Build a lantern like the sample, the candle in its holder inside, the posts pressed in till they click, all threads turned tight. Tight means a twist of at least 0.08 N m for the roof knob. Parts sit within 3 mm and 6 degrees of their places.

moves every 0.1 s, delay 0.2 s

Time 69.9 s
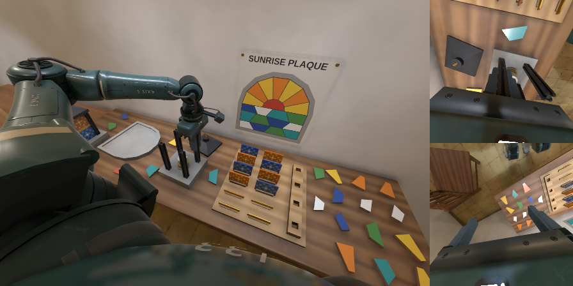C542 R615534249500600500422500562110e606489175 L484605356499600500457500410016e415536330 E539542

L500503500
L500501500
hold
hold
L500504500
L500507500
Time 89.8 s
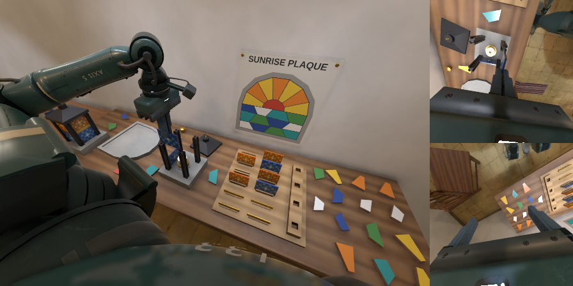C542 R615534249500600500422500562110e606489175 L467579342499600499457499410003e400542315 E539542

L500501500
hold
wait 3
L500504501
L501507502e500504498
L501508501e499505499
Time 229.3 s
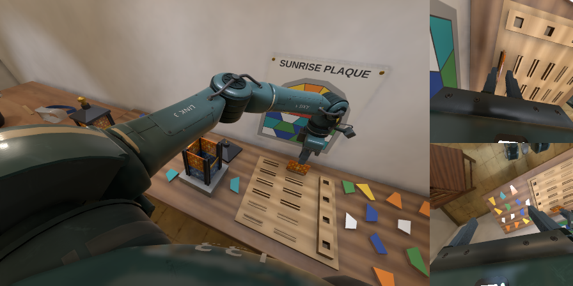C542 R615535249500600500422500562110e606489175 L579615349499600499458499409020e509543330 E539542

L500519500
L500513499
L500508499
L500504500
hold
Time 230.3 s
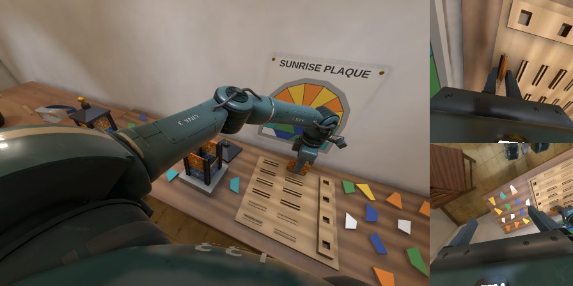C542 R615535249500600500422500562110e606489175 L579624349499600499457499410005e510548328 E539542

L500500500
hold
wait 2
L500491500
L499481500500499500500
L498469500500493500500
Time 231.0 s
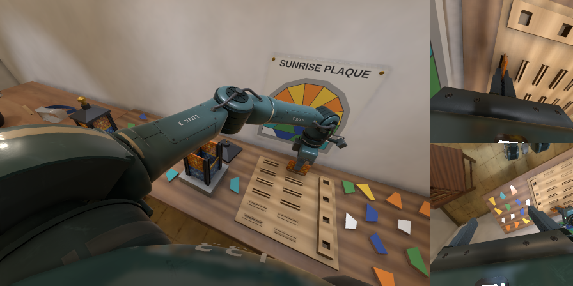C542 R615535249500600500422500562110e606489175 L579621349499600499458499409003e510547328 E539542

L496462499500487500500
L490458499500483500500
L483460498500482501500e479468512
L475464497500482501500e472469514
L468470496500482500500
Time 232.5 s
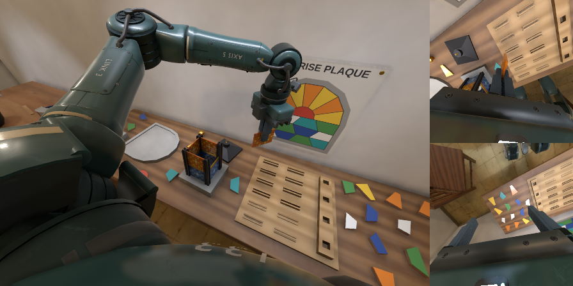C542 R615535249500600500422500562110e606489175 L533581343500600500545500411003e459517342 E539542

L459483496500482500500
L458484496500482500500e458498490
L458487496500482501500
L459492496499482501500
L466508497499482501500
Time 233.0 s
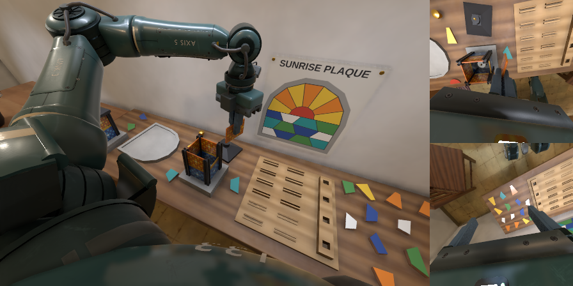C542 R615535249500600500422500562110e606489175 L511573341500600500572500431003e436517338 E539542

L475523498500483501500
L487526499500489501500
L496520500500494500500
L500513500
L500508500
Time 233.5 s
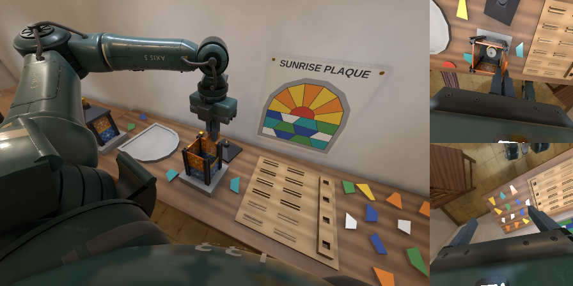C542 R615535249500600500422500562110e606489175 L500581339499600500587500451003e426523335 E539542

L500504500
L500503500
hold
hold
hold
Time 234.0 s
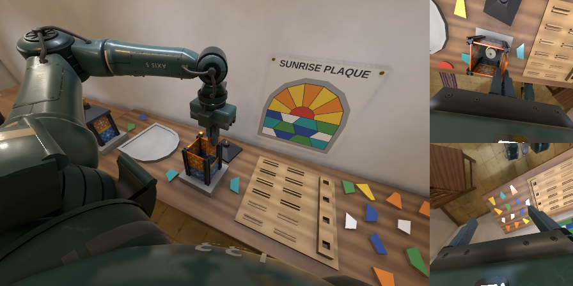C542 R615535249500600500422500562110e606489175 L500584339499600500587500451003e426524335 E539542

hold
hold
L500503500
L501506500
L501508500
L500507500
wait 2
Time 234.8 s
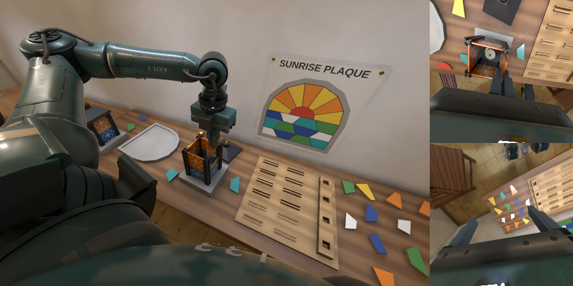C542 R615535249500600500422500562110e606489175 L500587339499600500587500451003e426525335 E539542

hold
L500507500
L500514500
L500521500e504503502
L500523500e503502502
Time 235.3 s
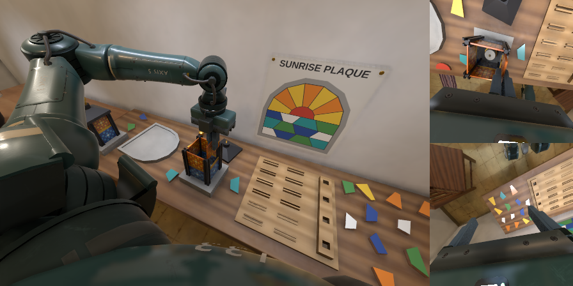C542 R615535249500600500422500562110e606489175 L500591339499600499587500451003e426526336 E539542

L500520500
L500515500
L500511500
L501507500
L500504500
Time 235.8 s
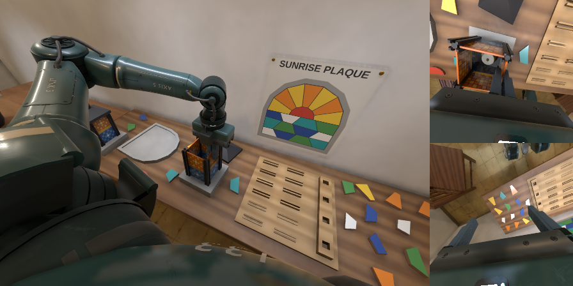C542 R615535249500600500422500562110e606489175 L500600339499600499587500451003e427528337 E539542

L500501500
hold
hold
L500500500500500500512
hold
hold
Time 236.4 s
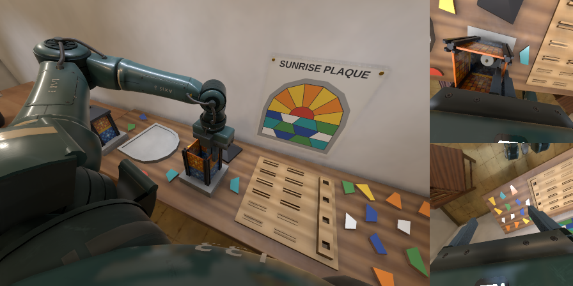C542 R615535249500600500422500562110e606489175 L500601339499600500587500451003e428528337 E539542

hold
hold
hold
L500490500
L500480500500499500500
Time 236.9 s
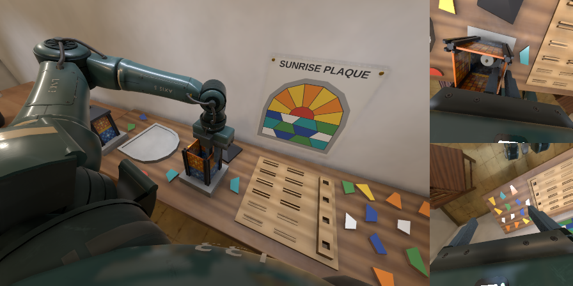C542 R615535249500600500422500562110e606489175 L500601339499600500587500451015e428528337 E539542

L500472500500497500500
L500468501500493500533
L502468505500488500500
L503473511500483500500
L506482518500481500500e508489501
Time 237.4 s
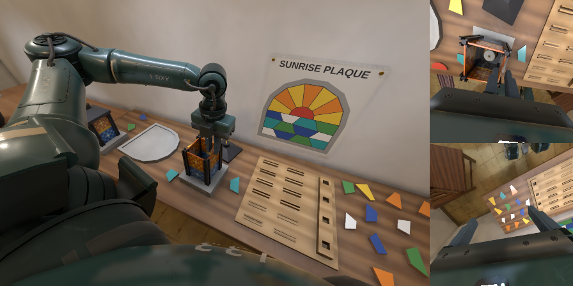C542 R615535249500600500422500562110e606489175 L500588340500600500590500457019e426525335 E539542

L508491524500481500500
L509500528500481501500
L509506528500481500500
L510509528500481500500
L509509527500481500500
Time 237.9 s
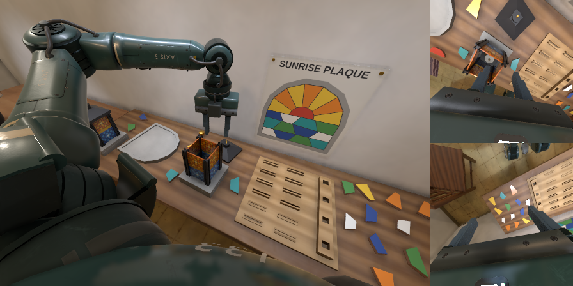C542 R615535249500600500422500562110e606489175 L505583353499600499600501494048e431522337 E539542

L509509527500481500500
L509510527501481500500
L509513526501481500500
L508515525501481500500
L507518523500481499500
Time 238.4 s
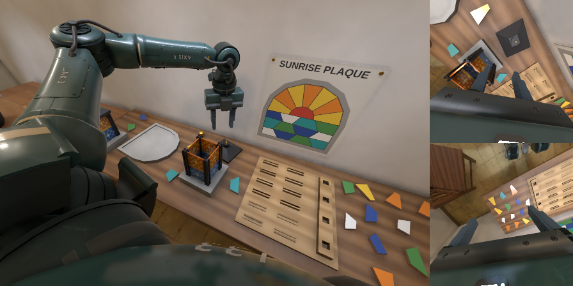C542 R615535249500600500422500562110e606489175 L509588367499600499596501530048e440523341 E539542

L507521520500481500500e516504504
L506524516501481500500e515505504
L505526512501481500500e513508504
L502529508500481500500e509509503
L501529505500482500500
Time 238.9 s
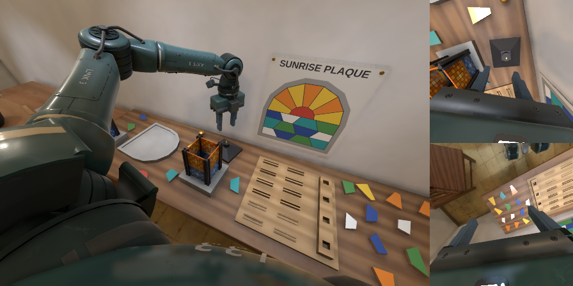C542 R615535249500600500422500562110e606489175 L512598376500600499581501558048e448526343 E539542

L501525503500486499500
L500520501500492500500
L500513500501496500500
L500507500
L500503500
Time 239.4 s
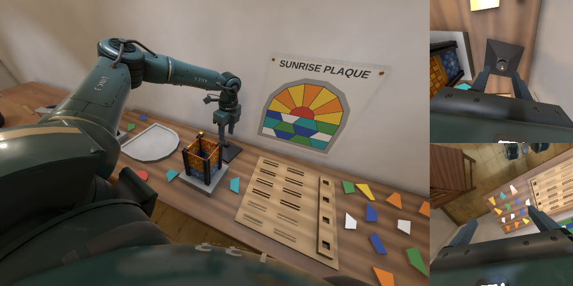C542 R615535249500600500422500562110e606489175 L513612378500600499564501576048e451530344 E539542

hold
hold
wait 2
L502509500
L503517500
L503521500
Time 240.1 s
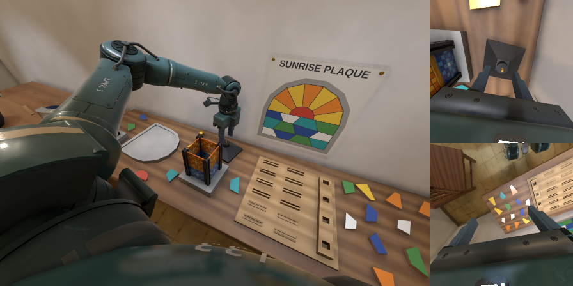C542 R615535249500600500422500562110e606489175 L513613378500600500564500577048e452531345 E539542

L501518500
L500512500
L500505500
L500501500500501500500
hold
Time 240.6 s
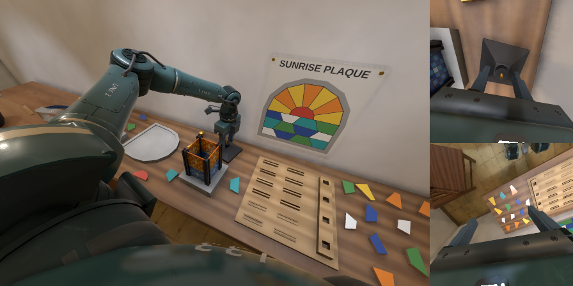C542 R615535249500600500422500562110e606489175 L514622378500600500564500577048e454535345 E539542

L500500500500500500460
L500500500500500500460
L500500500500500500460
L500500500500500500465
hold
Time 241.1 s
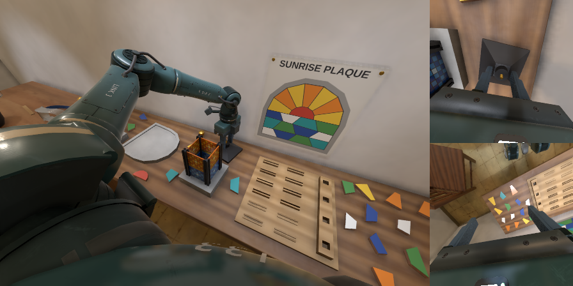C542 R615535249500600500422500562110e606489175 L514622378500600500565500576030e454535345 E539542

hold
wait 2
L500492500
L500482500
L500467500500499500500
L500457499500498500500
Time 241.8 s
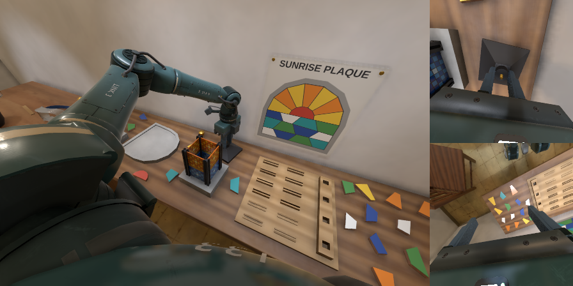C542 R615535249500600500422500562110e606489175 L513620378500600500565500576027e453533345 E539542

L500451499500497500500
L499450498499497500500e492478495
L497450494499496500500
L494452488500496500500
L488458478500496500500
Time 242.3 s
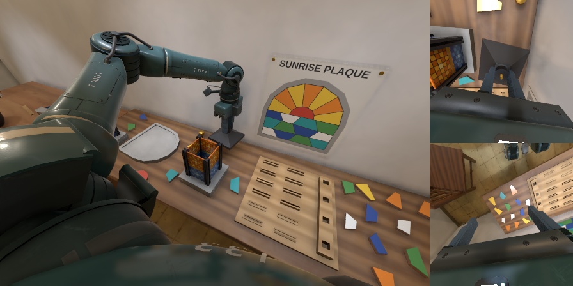C542 R615535249500600500422500562110e606489175 L513594377500600499560501580027e448523342 E539542

L484464470500497500500
L480474463500497500500
L478481458499496500500
L477486456499496501500
L478488457499497501500e472503488
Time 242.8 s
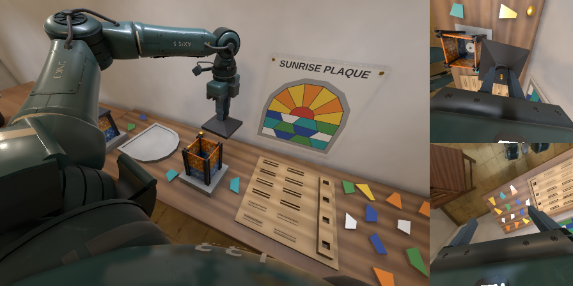C542 R615535249500600500422500562110e606489175 L506577363501600500555500583027e433519337 E539542

L480497460499497500500e475504488
L483506467499497500500
L489513480499498501500
L496516492500498501500
L500514499500499500500
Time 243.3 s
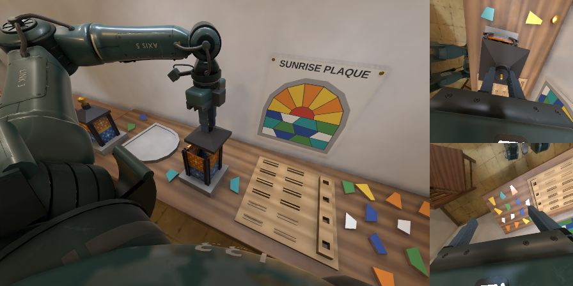C542 R615535249500600500422500562110e606489175 L496575343500600500550500586027e421522332 E539542

L500508500
L500504500
L500502500
L500501500
hold
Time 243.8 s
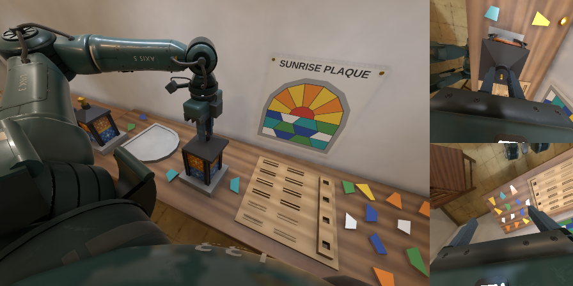C542 R615535249500600500422500562110e606489175 L495580342500600499549500587027e421523332 E539542

hold
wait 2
L496500503
L492501506
L492502506
L495503505
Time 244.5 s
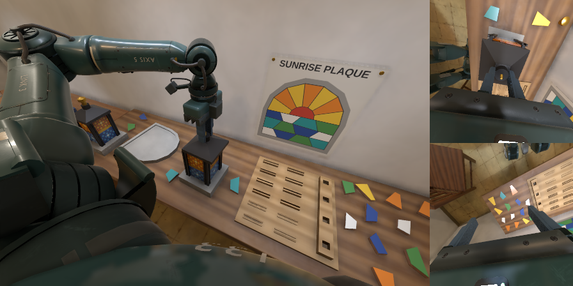C542 R615535249500600500422500562110e606489175 L493581343500600499549500587027e419524331 E539542

L498504502
L499504501
L499504500
L500504500
hold
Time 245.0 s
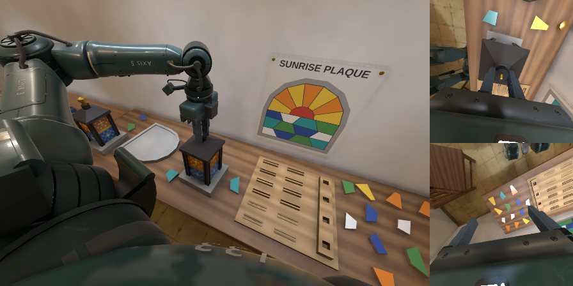C542 R615535249500600500422500562110e606489175 L492583344500600500549500587027e418526331 E539542

hold
hold
L500501500
L500502500
hold
hold
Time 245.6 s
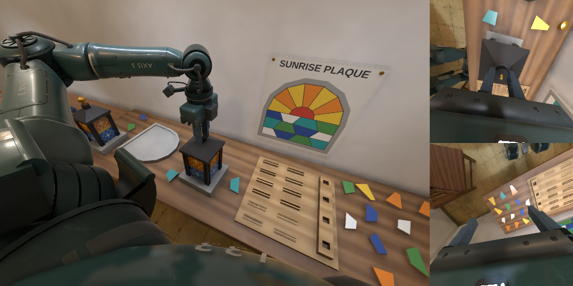C542 R615535249500600500422500562110e606489175 L492584344500600500549500587027e418526331 E539542

L500502500500500500517
hold
hold
hold
hold
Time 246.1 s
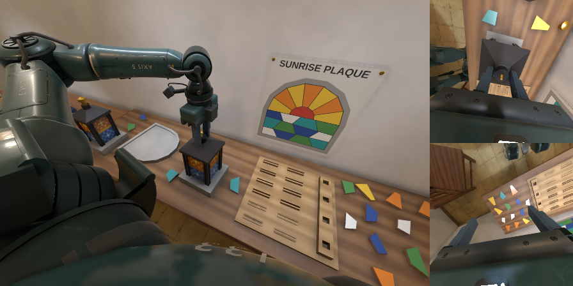C542 R615535249500600500422500562110e606489175 L492585344500600500549500587044e418526331 E539542

hold
L500490500
L500478501500501500500
L499466506502504501500
L498463514504508502500
L498484529505511503500e505489501
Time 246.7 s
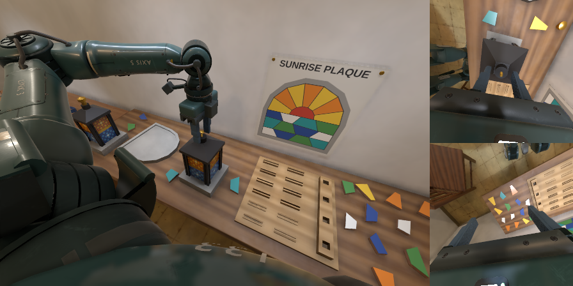C542 R615535249500600500422500562110e606489175 L492578345500600500550500586044e418524331 E539542

L498511542506513503500
L497528548506514503500
L496533548507514504500
L496534547507513504500e511511509
L497534546507514504500
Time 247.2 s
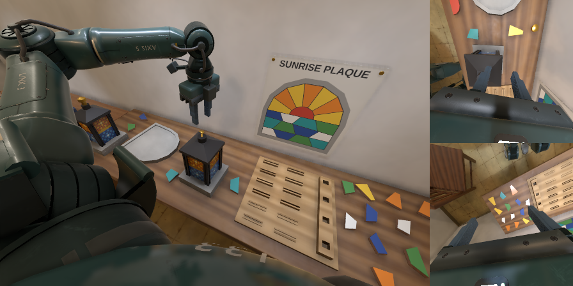C542 R615535249500600500422500562110e606489175 L490579363496599510568495573044e422523333 E539542

L497536546507514505500
L496538544507513505500
L496540540506513505500
L495543537506513505500e515517509
L494545531506513506500
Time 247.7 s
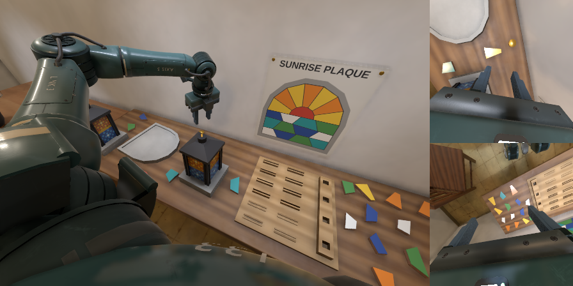C542 R615535249500600500422500562110e606489175 L488599389491597524586496551044e431528338 E539542

L494544525506512506500
L496535517504508504500
L497525510503505502500
L498514505
L499508502
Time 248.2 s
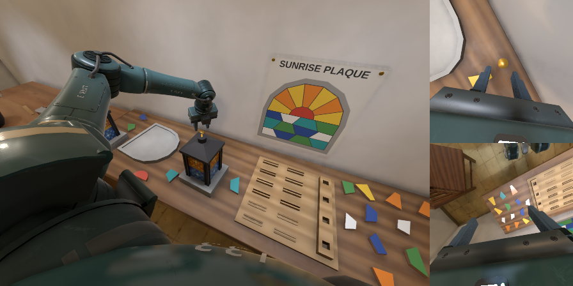C542 R615535249500600500422500562110e606489175 L485619401487594532593500536044e437536342 E539542

hold
hold
hold
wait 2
L500508503
L499516506
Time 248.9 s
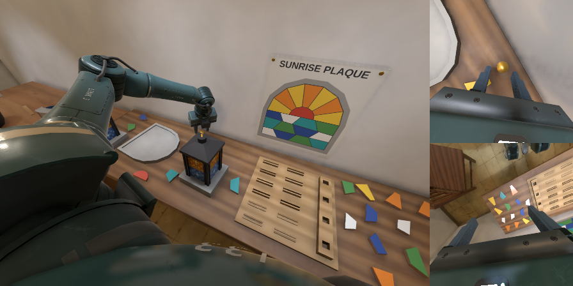C542 R615535249500600500422500562110e606489175 L485621401488593533594500535044e438537342 E539542

L499519507
L498516507
L499510504
L499505502
hold
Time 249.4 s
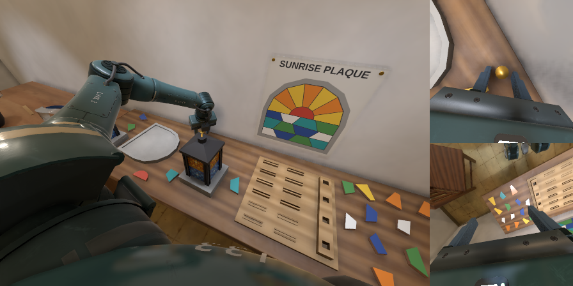C542 R615535249500600500422500562110e606489175 L484629404487594533594500535044e441541343 E539542

hold
L500500500500500500460
L500500500500500500460
L500500500500500500460
L500500500500500500467
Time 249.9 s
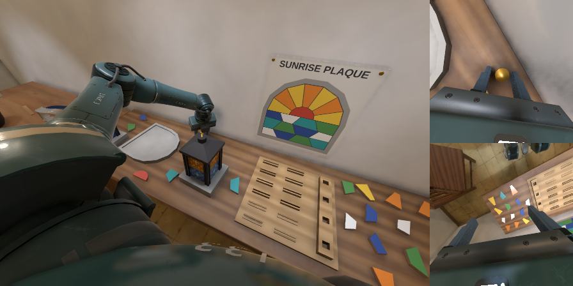C542 R615535249500600500422500562110e606489175 L484629405488593533594500535033e442541343 E539542

hold
hold
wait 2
L501492497
L502482493
L504470489
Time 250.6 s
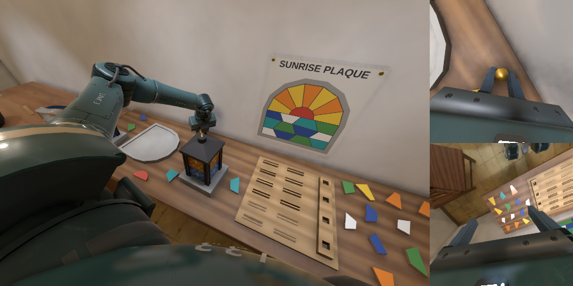C542 R615535249500600500422500562110e606489175 L484628404487594533594500535027e441540343 E539542

L505461484
L505456480e483481493
L505456475e483481492
L505458471
L504460467
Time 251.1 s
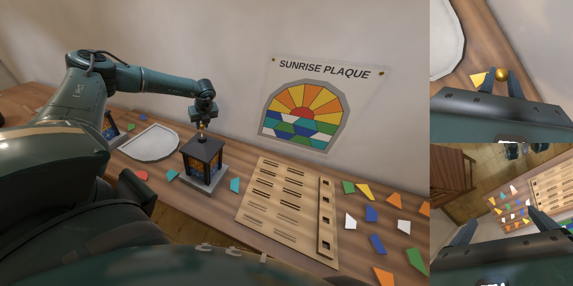C542 R615535249500600500422500562110e606489175 L487608395488593534594499535027e433532340 E539542

L503463463
L503466461
L503468460
L503469459
L503469458
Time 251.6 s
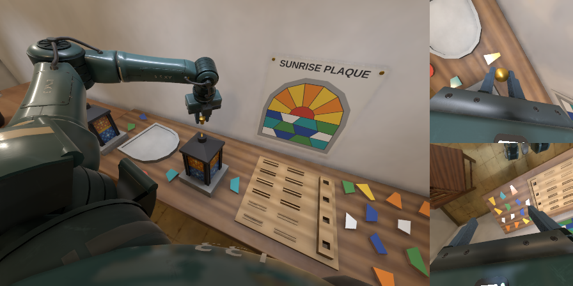C542 R615535249500600500422500562110e606489175 L489588376488593534594499535027e424528335 E539542

L502468458
L502468459e499486496
L503470459
L503479461499500501500
L502490466
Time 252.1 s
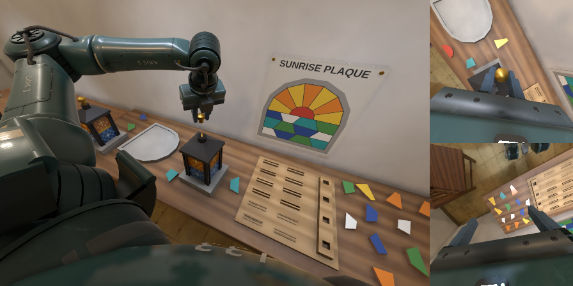C542 R615535249500600500422500562110e606489175 L491571352488593534594499535027e422523333 E539542

L502503479
L501512491
L500513498
L500508500
L500504500
